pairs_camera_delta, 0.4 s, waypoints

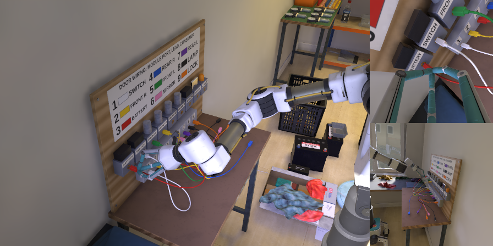R -156 161 1189, -68 32 66, 57 80 20, 0, tips 0 -2 200, 6 5 200, -6 5 201. Base. Camera 1025, 0 -82 -58

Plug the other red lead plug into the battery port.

position x=-11 y=-7 z=+2 rotation rx=+0.3 ry=-0.3 rz=+0.7 grip=+1 thumb thumb_x=+0 thumb_y=+6 thumb_z=-1 index index_x=-8 index_y=-6 index_z=-2 middle middle_x=+9 middle_y=-7 middle_z=-3 | base forward=+0 left=+1 turn_left=+0.0
